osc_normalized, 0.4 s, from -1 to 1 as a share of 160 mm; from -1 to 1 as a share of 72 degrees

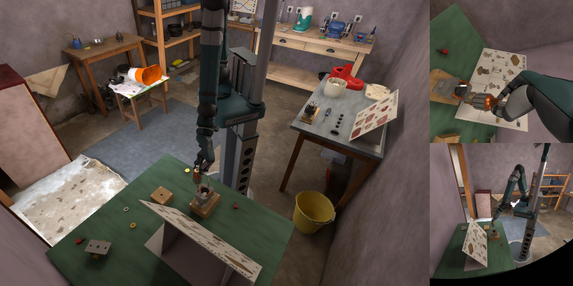R 320 376 236, 53 1 -85, -5 100 -1, 7, tips 15 32 124, 15 62 125, 7 45 63. Base. Camera 508 912 883, -33 -67 -67, -91 42 2

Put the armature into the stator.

[-0.109, 0.063, -0.030, 0.002, 0.002, 0.035, 1.00, 0.000, 0.000, 0.000, 0.000, 0.000, 0.000, 0.000, 0.000, 0.000, 0.000, 0.000, 0.000]
